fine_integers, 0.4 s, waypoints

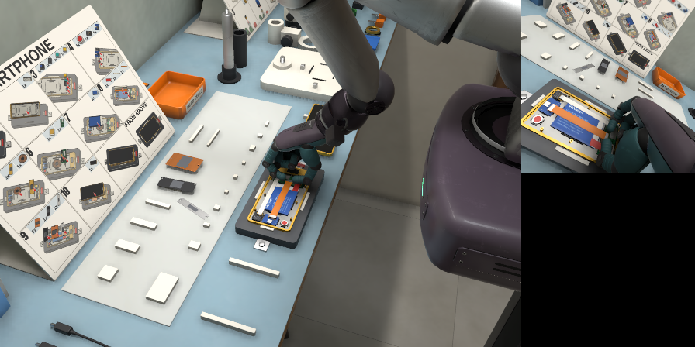R 377 -137 17, 1 14 -99, 100 -2 1, 4, tips 18 33 106, 19 60 108, 7 44 67, -10 42 60, -22 41 54. Camera 189 556 674, 25 -71 -66, -94 -34 1
37743,-13737,1659,-21809,-21315,-1587,404,1818,3277,10624,1877,6006,10804,669,4356,6715,-991,4184,5961,-2193,4077,5406

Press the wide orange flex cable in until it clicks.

37298,-12527,2367,-21863,-21123,-1676,399,1714,3351,10621,1771,6058,10805,669,4353,7284,-989,4011,6354,-2200,4071,5755
